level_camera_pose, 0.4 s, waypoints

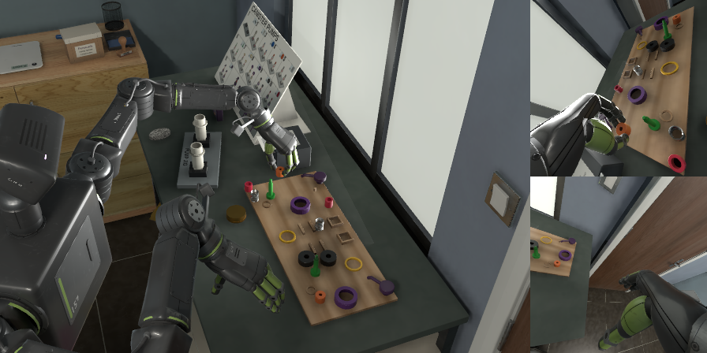R -34 903 716, 0 100 0, 99 0 -15, 96, tips 15 -12 123, 21 106 124, 4 106 125, -13 107 122, -28 104 102. L 43 1103 1317, 1 100 3, -90 -1 43, 18, tips 15 -30 125, 23 -63 125, 6 -63 126, -10 -40 61, -21 -39 56. Base. Camera 1183, 0 65 76, 100 0 0
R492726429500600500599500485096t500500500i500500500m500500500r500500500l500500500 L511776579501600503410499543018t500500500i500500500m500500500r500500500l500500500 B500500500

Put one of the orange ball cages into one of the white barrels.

L496763592501600506406499535003t500493498i500502500m500504498r500499499l500499499
